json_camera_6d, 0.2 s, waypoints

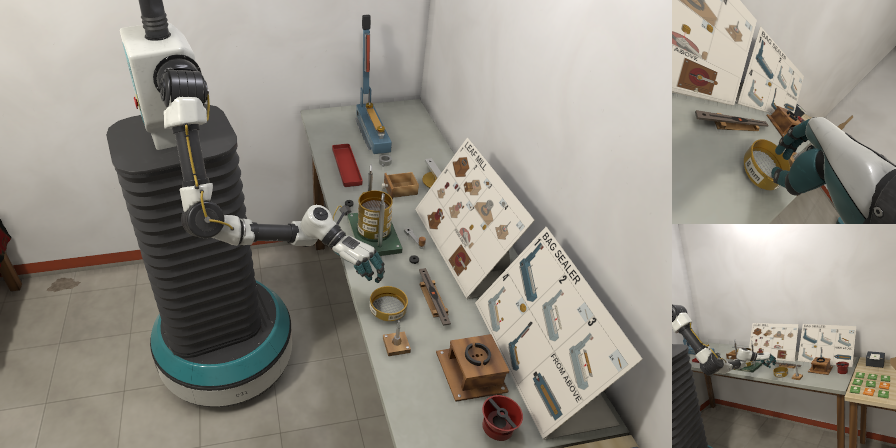R 104 146 1579, 39 85 36, 71 -3 -70, 18, tips 15 30 124, 24 63 125, 7 63 125, -10 41 66, -22 40 59. Base. Camera 1215, 0 -76 -65
{"arm": {"position": [0.104, 0.146, 1.579], "rotation": [0.582, -0.526, 0.621, 0.715, -0.034, -0.699], "gripper": 0.018, "thumb": [0.015, 0.030, 0.124], "index": [0.024, 0.063, 0.125], "middle": [0.007, 0.063, 0.125], "ring": [-0.010, 0.041, 0.066], "little": [-0.022, 0.040, 0.059]}, "base": [0.000, 0.000, 0.000]}

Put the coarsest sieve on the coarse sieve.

{"arm": {"position": [0.105, 0.157, 1.575], "rotation": [0.600, -0.519, 0.609, 0.700, -0.028, -0.714], "gripper": 0.018, "thumb": [0.015, 0.029, 0.124], "index": [0.024, 0.063, 0.125], "middle": [0.007, 0.064, 0.125], "ring": [-0.010, 0.041, 0.066], "little": [-0.021, 0.040, 0.058]}, "base": [0.000, 0.000, 0.000]}
